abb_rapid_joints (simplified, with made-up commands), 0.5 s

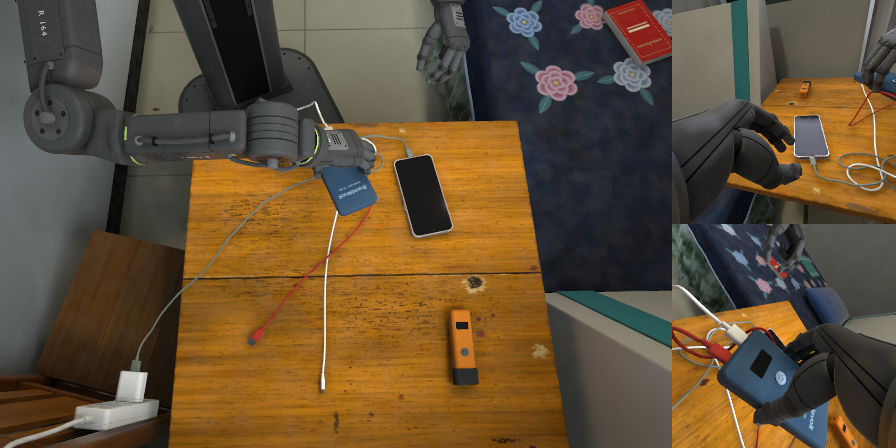R joints 62 23 -68 94 79 -66 -29, 488 37 800, 5 1 -100, 1 100 1, 63, tips 14 0 105, 17 76 106, 2 75 105, -11 75 102, -23 70 92. L joints -52 65 23 138 35 -27 69, 378 258 792, 23 -56 -80, -97 -17 -16, 21, tips 12 -23 104, 20 -56 106, 5 -56 105, -8 -33 55, -18 -33 50. Torso joints 604. Base. Camera 826 -118 1551, -31 13 -94, 40 91 0
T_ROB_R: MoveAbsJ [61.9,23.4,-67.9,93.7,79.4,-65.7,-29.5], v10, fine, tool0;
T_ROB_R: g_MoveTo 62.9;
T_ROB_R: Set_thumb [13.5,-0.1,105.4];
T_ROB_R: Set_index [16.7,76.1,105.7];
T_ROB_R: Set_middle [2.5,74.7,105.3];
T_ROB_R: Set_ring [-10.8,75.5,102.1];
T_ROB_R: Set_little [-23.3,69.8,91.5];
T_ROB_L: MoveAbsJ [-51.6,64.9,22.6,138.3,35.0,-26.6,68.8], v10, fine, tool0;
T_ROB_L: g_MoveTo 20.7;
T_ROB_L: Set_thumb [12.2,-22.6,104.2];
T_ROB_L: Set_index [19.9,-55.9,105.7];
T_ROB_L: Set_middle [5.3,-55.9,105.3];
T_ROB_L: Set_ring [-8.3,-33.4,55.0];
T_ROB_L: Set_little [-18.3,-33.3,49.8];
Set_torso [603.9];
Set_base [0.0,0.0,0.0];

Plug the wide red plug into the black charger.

T_ROB_R: MoveAbsJ [55.5,41.4,-63.9,106.9,78.9,-62.6,-25.9], v200, fine, tool0;
T_ROB_R: g_MoveTo 48.0;
T_ROB_R: Set_thumb [14.9,45.8,98.3];
T_ROB_R: Set_index [16.7,49.4,102.6];
T_ROB_R: Set_middle [3.2,59.7,102.9];
T_ROB_R: Set_ring [-10.5,70.3,102.0];
T_ROB_R: Set_little [-23.2,70.3,91.5];
T_ROB_L: MoveAbsJ [-31.6,76.2,3.4,136.8,18.7,-30.9,60.2], v200, fine, tool0;
T_ROB_L: Set_thumb [12.2,-22.7,104.2];
T_ROB_L: Set_middle [5.5,-56.4,105.0];
T_ROB_L: Set_ring [-8.4,-33.4,54.8];
T_ROB_L: Set_little [-18.1,-33.3,49.6];
Set_base [-0.1,0.1,0.0];
